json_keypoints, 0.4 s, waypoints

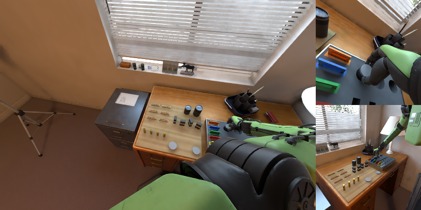R 208 -663 83, 2 -2 -100, 65 -76 3, 36, tips 15 20 124, 23 72 126, 6 71 125, -11 43 56. Base. Head -28 52. Camera 116 -34 812, 54 -29 -79, -47 -88 0
{"arm": {"points": [206.3, -660.5, 203.3, 189.8, -641.9, 82.6, 226.7, -684.6, 84.1], "thumb": [14.9, 20.1, 124.2], "index": [23.4, 71.7, 125.5], "middle": [6.2, 71.3, 125.2], "ring": [-10.7, 42.9, 55.6]}, "base": [0.0, 0.0, 0.000], "head": [-0.488, 0.907]}

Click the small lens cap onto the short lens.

{"arm": {"points": [205.6, -660.8, 199.5, 193.9, -647.5, 79.0, 221.3, -679.0, 80.1], "thumb": [16.0, 34.6, 121.7], "index": [22.2, 63.7, 123.9], "middle": [6.2, 63.8, 123.2], "ring": [-10.2, 42.5, 56.0]}, "head": [-0.485, 0.907]}
